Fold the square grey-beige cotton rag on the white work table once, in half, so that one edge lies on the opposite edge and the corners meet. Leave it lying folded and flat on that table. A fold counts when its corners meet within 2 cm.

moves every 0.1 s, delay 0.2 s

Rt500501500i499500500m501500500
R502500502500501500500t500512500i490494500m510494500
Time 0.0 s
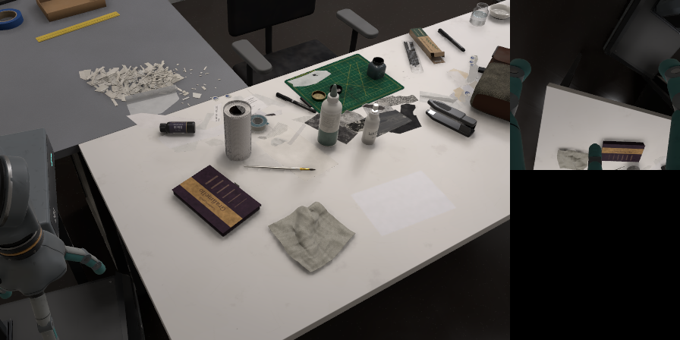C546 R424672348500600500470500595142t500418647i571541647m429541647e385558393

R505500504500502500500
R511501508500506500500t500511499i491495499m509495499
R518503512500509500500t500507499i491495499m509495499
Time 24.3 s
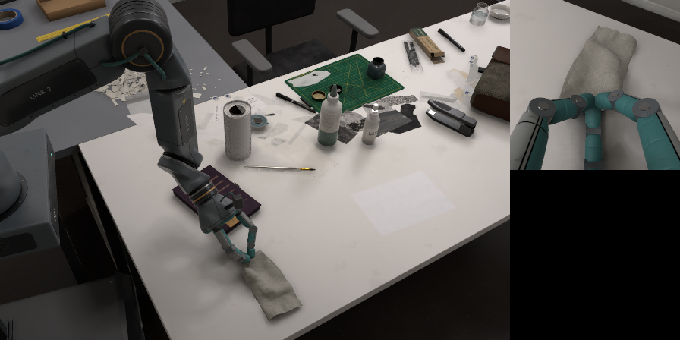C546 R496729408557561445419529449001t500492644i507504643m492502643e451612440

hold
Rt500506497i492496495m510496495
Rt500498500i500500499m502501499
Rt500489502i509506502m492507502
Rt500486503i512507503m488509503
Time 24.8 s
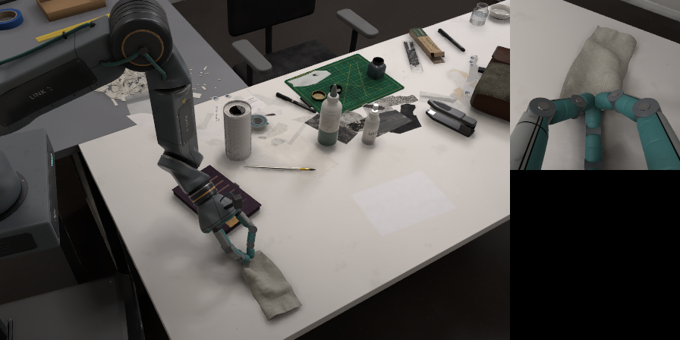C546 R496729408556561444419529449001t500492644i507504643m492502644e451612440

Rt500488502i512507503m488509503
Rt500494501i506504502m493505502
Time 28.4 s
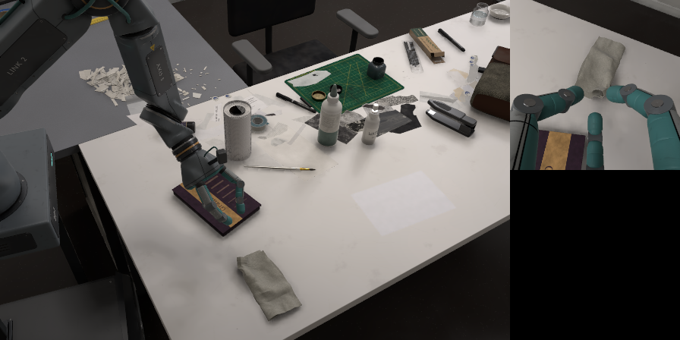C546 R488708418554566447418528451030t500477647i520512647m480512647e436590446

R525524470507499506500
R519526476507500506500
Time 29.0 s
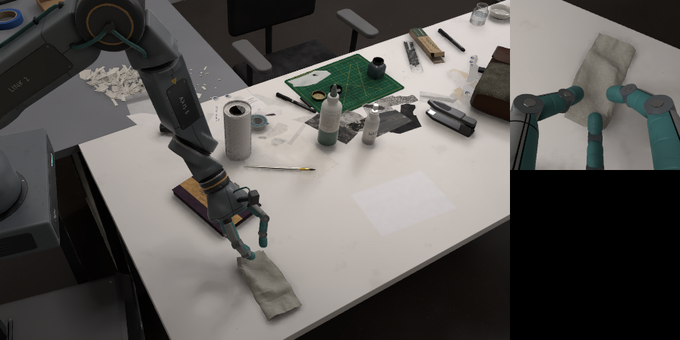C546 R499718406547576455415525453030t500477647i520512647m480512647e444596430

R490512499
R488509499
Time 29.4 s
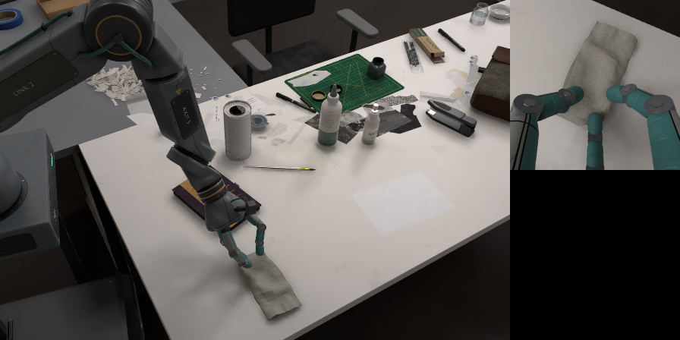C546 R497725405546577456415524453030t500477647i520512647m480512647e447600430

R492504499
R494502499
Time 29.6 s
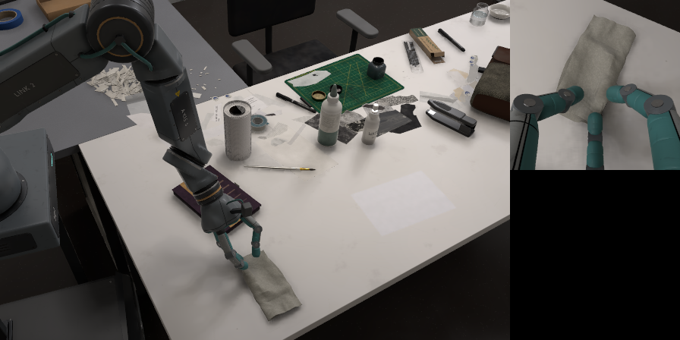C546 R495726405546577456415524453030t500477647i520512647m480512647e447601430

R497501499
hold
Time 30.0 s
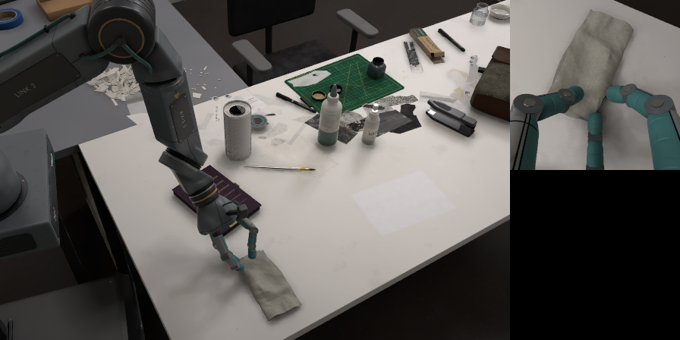C546 R493727405546577456415524453030t500477647i520512647m480512647e448602430

R499496500t500489500i510505500m491505500
R498492500
R496485502
R494478505
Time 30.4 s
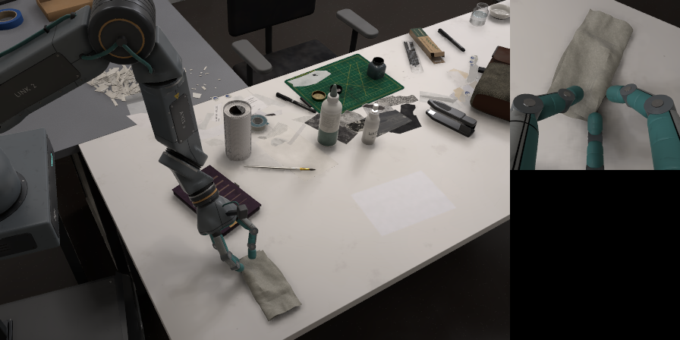C546 R493727404546577456415524453033t500475647i521512647m479512647e448602430

R491469509i501501500
R488461513
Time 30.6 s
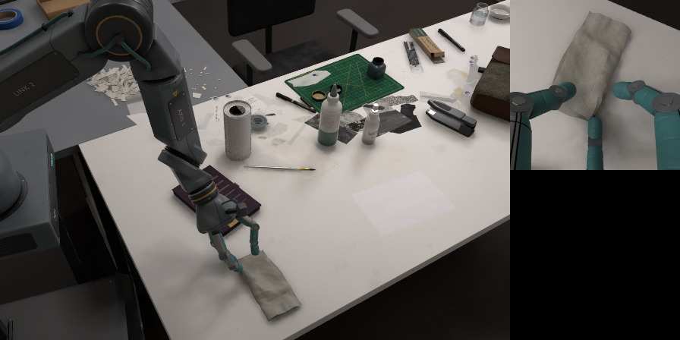C546 R492725405546577456415524453049t500467647i528516647m472516647e447600430

R487455516
R486453518
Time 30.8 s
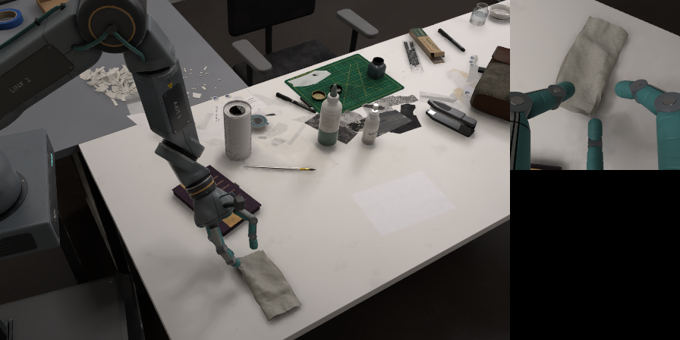C546 R492722406546577456415524453051t500466647i529517647m471517647e444596431

R487456518
R488461517
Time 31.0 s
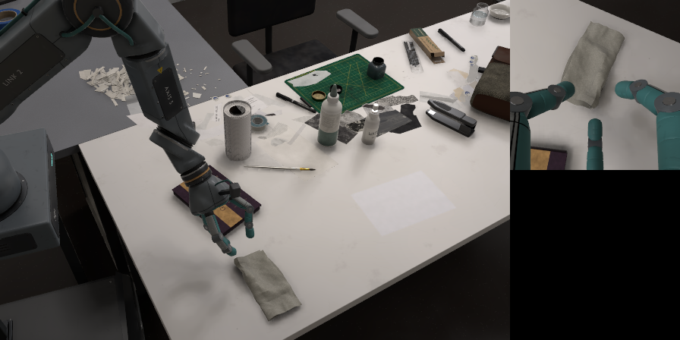C546 R489713409546577456415524453051t500466647i529517647m471517647e439589432

R492471512
R494480508
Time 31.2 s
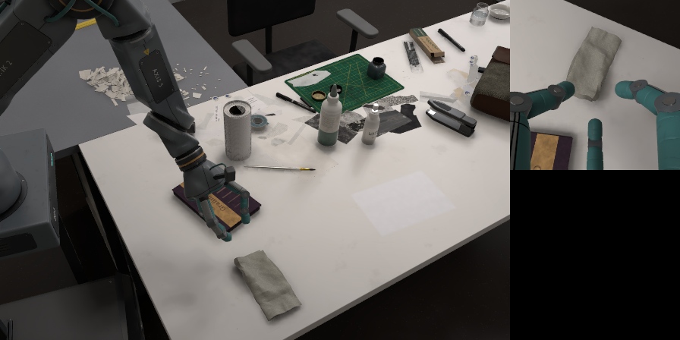C546 R487705412546577456415525453051t500466647i529517647m471517647e433583434

R497489504
hold
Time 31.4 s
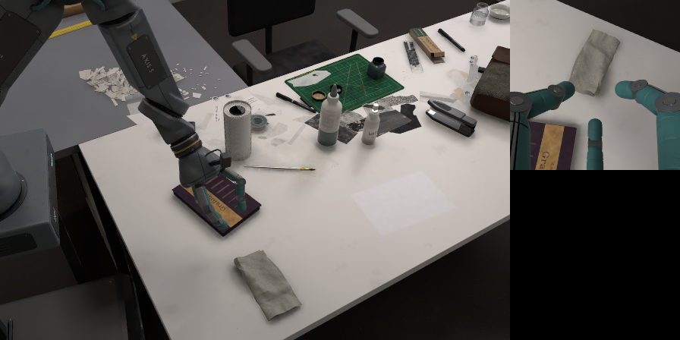C546 R485700414546577456415524453051t500466647i529517647m471517647e428578435

hold
hold
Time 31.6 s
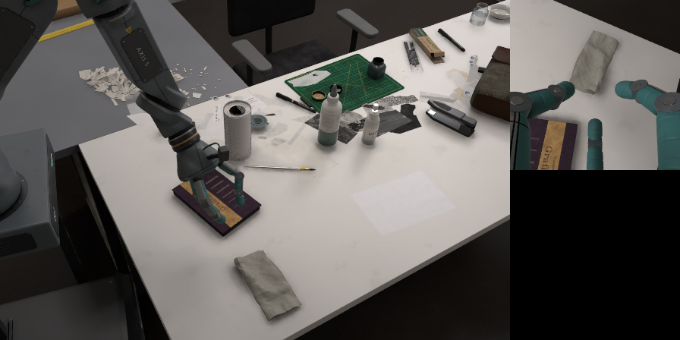C546 R485697415546577456415524453051t500466647i529517647m471517647e426577435

hold
hold
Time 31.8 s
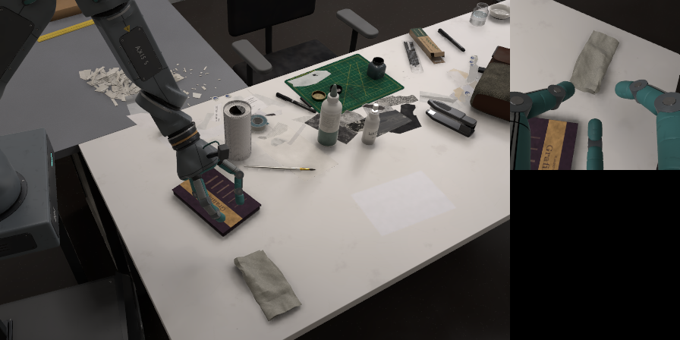C546 R485697416546577456415524453051t500466647i529517647m471517647e426576435

hold
hold
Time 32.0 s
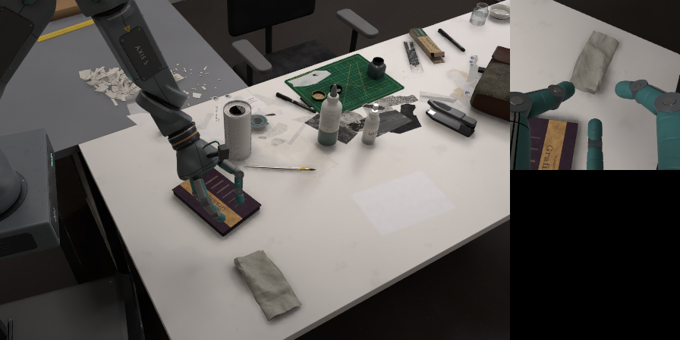C546 R485697416546577456415524453051t500466647i529517647m471517647e426576435

hold
hold
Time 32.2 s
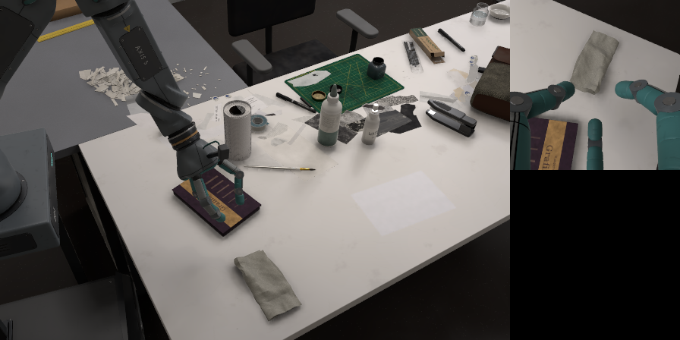C546 R485697415546577456415524453051t500466647i529517647m471517647e426576435

hold
hold
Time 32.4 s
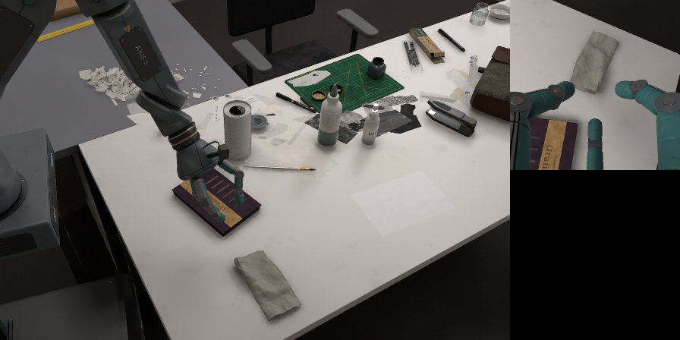C546 R485697415546577456415524453051t500466647i529517647m471517647e426576435

done
